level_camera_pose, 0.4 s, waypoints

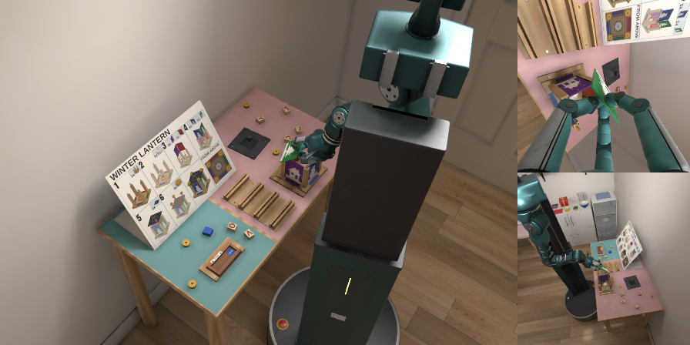R 147 1257 1115, -52 71 47, -8 -59 80, 0, tips 0 -7 151, 9 5 152, -6 3 151. Base. Camera 1469, 1 78 63, 100 -1 0
R537814529448571547492441580000t500500500i500500500m500500500 B500500500

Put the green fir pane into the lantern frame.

R541811539464582544554480581008t500514491i479487486m519489487
